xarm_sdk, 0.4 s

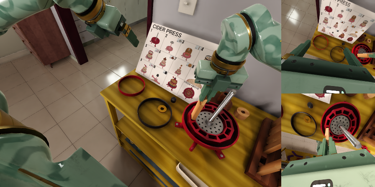R 484 22 1006, 0 1 -100, 36 -93 -1, 7. L 456 329 1131, 63 0 -77, -1 -100 0, 110. Base. Camera 147 44 1331, 55 37 -75, 55 -83 0
right.set_servo_cartesian([483.8, 21.6, 1005.8, -179.6, -0.1, 21.1])
right.set_gripper_position(56)
left.set_servo_cartesian([456.2, 329.1, 1130.9, 179.9, -39.3, -0.2])
left.set_gripper_position(850)
base.move(0.0, 0.0, 0.0)

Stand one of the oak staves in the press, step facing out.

right.set_servo_cartesian([486.6, 21.4, 1002.1, -179.1, 0.1, 21.5])
right.set_gripper_position(3)
left.set_servo_cartesian([456.4, 329.0, 1130.8, 179.9, -39.4, -0.2])
